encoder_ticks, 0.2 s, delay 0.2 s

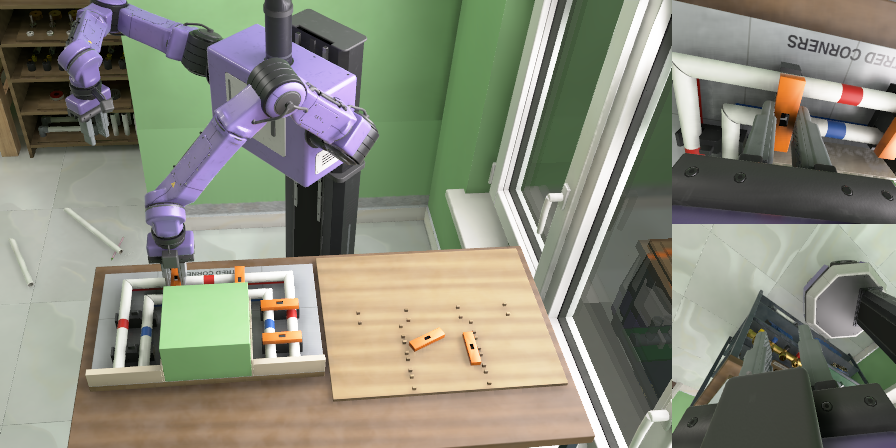R joints 116 78 81 127 61 124 -89, 384 -288 203, 0 -1 -100, -99 -11 1, 31. L joints 142 -4 19 102 0 -48 88, 487 114 82, 0 0 -100, -75 66 0, 21. Torso joints 700. Base. Camera 1131 1102 1349, -56 -46 -69, -67 74 4
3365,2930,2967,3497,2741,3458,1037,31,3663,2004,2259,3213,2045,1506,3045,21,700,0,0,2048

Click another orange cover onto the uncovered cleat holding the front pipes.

3365,2930,2967,3497,2741,3458,1037,31,3638,1994,2251,3210,2033,1537,3035,0,700,0,0,2048
